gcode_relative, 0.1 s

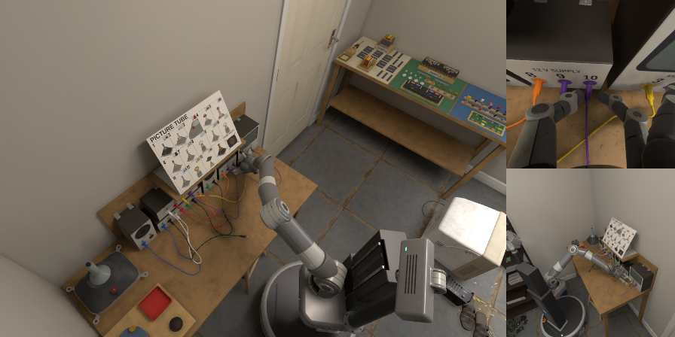R 544 -616 50, 56 -38 -74, -56 -83 0, 21, tips 0 -23 176, 30 125 157, 0 21 178, -30 125 157. Camera 449 423 1460, 0 -59 -81, -99 -10 7

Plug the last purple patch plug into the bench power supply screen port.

G91 G1 X0.0 Y0.0 Z0.0 A0.0 B0.0 C0.0 S20.6
